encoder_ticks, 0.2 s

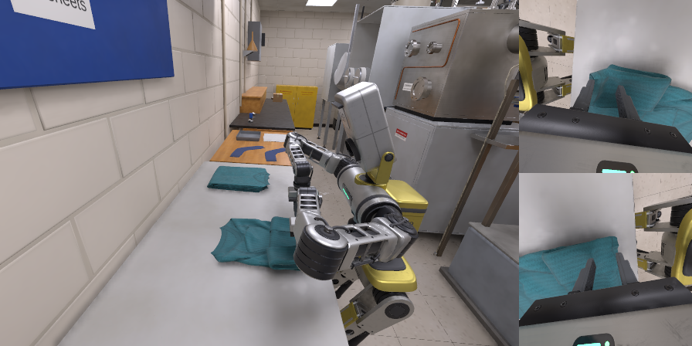R joints 106 41 -96 140 -73 83 7, 241 -116 937, -10 0 -99, -99 0 10, 38. L joints 109 38 -100 138 -72 80 7, 247 105 935, -10 0 -100, 100 0 -10, 40. Torso joints 354. Base. Camera 390 752 1501, 4 -91 -41, -100 -6 4
3252,2518,959,3638,1219,2996,2125,38,3289,2481,916,3614,1224,2960,2122,40,354,0,0,2048

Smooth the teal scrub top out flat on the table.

3281,2532,988,3628,1252,3020,2108,41,3317,2494,945,3602,1257,2988,2099,40,354,0,0,2048
